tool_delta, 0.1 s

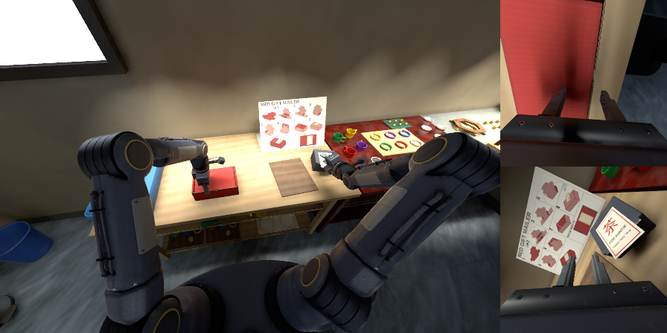R 362 586 567, -11 43 89, 54 78 -31, 28. L -202 654 447, 1 100 -8, 18 -8 -98, 59. Base. Head -9 49. Camera 742, 0 75 66, 100 0 0

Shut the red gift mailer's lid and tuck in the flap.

R531521500492493514500 L501502505498500500499 B500500500
